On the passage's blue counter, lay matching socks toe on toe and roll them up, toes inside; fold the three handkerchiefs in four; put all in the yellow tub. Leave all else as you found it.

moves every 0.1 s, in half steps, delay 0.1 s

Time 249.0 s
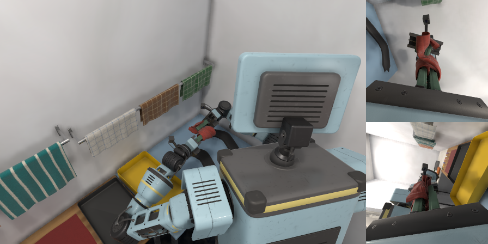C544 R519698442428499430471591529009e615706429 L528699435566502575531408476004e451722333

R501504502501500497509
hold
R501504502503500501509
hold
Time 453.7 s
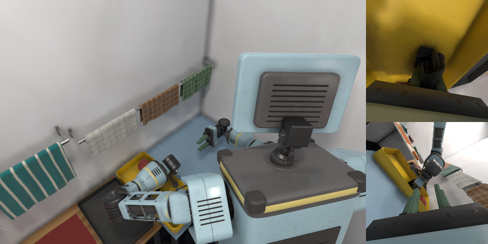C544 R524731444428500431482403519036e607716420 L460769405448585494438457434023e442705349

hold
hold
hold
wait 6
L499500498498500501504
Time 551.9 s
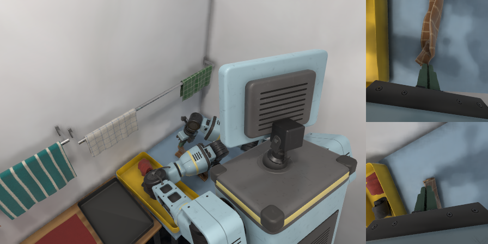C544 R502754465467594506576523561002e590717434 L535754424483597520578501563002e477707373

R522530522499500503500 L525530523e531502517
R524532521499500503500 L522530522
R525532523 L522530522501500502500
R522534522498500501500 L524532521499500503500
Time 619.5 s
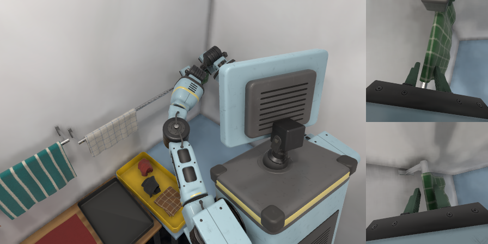C544 R535672537494574567560556443033e585665448 L504671503481565574552571452034e496651390

R497502503
hold
R498502501
hold
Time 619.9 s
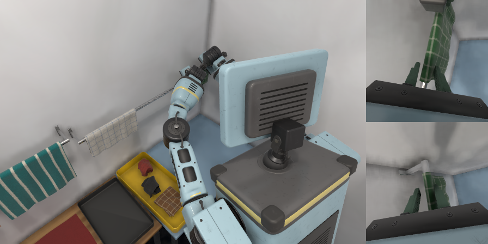C544 R534672537494574567560556443033e585663448 L504671503481565574552571452034e496651390

R500502500
hold
hold
hold
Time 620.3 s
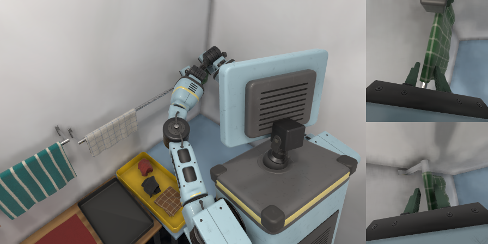C544 R534672537494574567560556443033e585664448 L504671503481565574551571452034e496651390

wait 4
R500502500499500498497 L498500501500500500497
R501504497 L499502503
R501504497500500500500 L499504503500500500497
R503506497500500500497 L499504503
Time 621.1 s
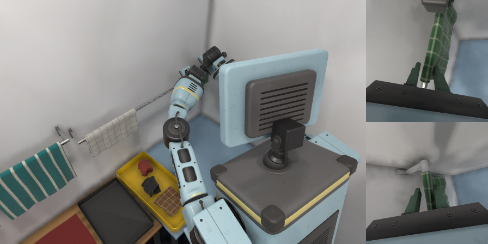C544 R534672537495574567561556443030e585664448 L504671504481565574552571452031e496651390

R503504497 L496502501500500500497
R505504496500500500497 L498502501
L500502500500500500497
R502502499500500500497
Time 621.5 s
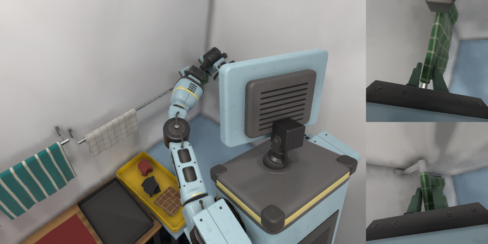C544 R535673536495574567561556443024e586667449 L503672504481565574552571452026e496652390

L500500500500500500497
R500500500500500500497
L500500500500500500497
R502502499500500500497
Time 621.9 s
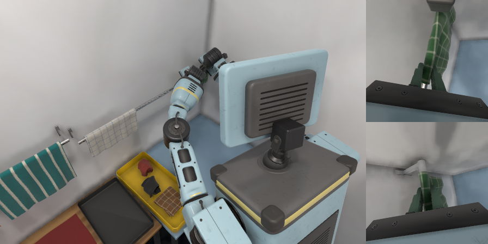C544 R535673536495574567561556444019e586667449 L503672504481565574552571452020e496652390

L500500500500500500497
hold
hold
hold
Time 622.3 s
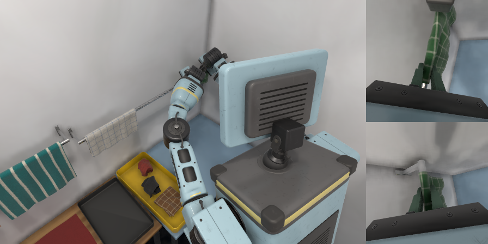C544 R535673536495574567560556443018e586667449 L504672504481565574552571451018e496652390

R503500497 L500498500
R505498496 L502496499
R505496496 L503494497
R507494496 L503492497
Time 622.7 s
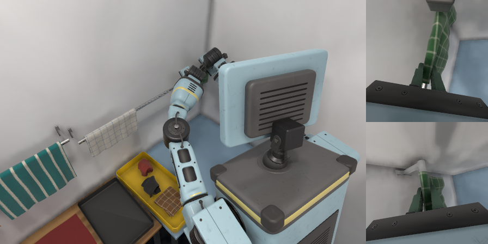C544 R535673536495574567560556443018e586668449 L504672504481565574552570451018e496652390

R506492494 L505492496
R506492494 L506490494
R506494494
R506494494 L503494497
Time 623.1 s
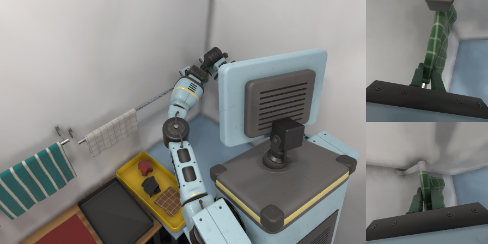C544 R536672536495574567560556443018e586668449 L504671503481565574552571451018e496651390

R507494496 L505494496
R507494496 L504492494
R506494494 L504492494
R506494494 L504492494
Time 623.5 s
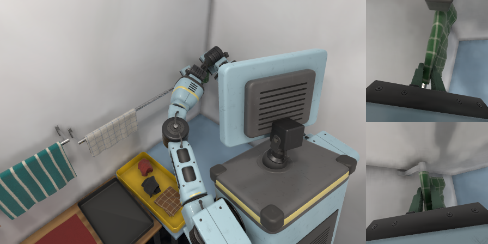C544 R536671535495574567560556443018e587668450 L505671503481565574552570451018e495651390

R506494494 L505492496
R506494494 L505492496
R508492493 L504492494
R508492493 L504492494
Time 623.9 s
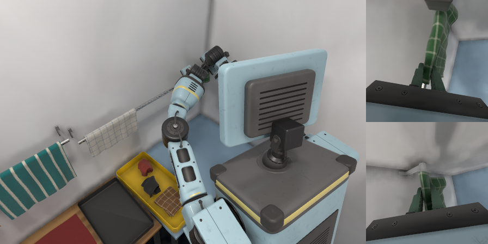C544 R537670535494574567560556443018e587668450 L505670502481565574552570451018e495650389

R507494496 L503494497
R507496496 L505494496
R507496496 L505494496
R507494496 L505494496
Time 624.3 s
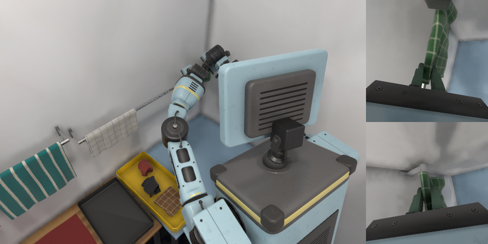C544 R537669534494573568560556444018e588668450 L506669502481565574552570451018e495650389

R507496496 L501496497500500500497
R507496496 L503498497
R505498496497500499497 L503498497500500500497
R505498496 L503498497
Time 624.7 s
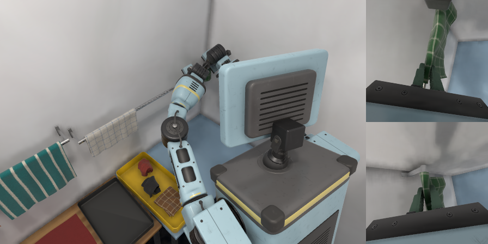C544 R538667533494573568560557444016e588668450 L507667501481565574552571452014e494649389

R505498496497500499497 L503496497
R504496499
R502496499500500500497 L502498499
hold
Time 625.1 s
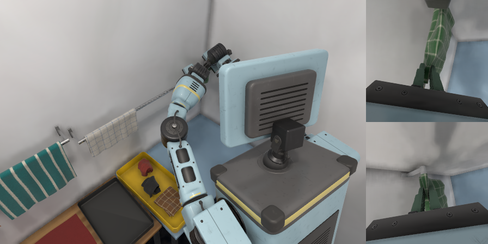C544 R539666533495574567561556443011e588668450 L507667500481565574552571452013e494649389

R500500500500500500497
hold
hold
R499508503
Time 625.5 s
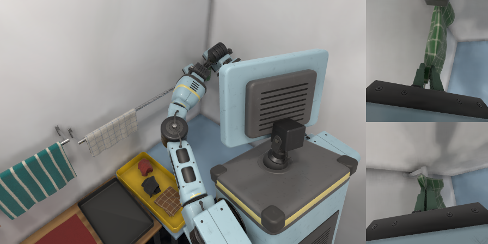C544 R539665532494574567560556444002e589667450 L508666500481565574552571452013e494649389

hold
hold
hold
hold
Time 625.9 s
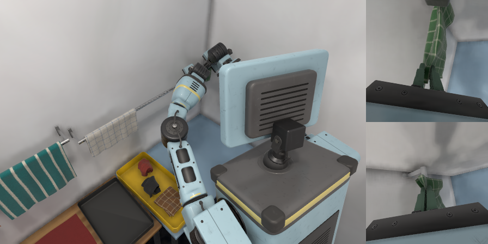C544 R540665532495574567561556443002e589668450 L508667500481565574552571452013e494649389

hold
hold
hold
hold
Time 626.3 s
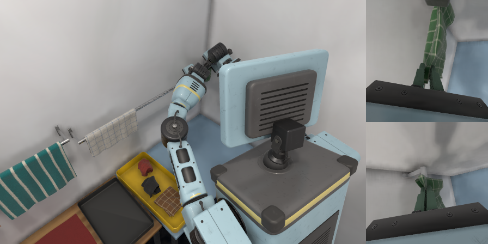C544 R540665532495574567561556443002e589668450 L508667500481565574552571452013e494649389

hold
hold
hold
hold
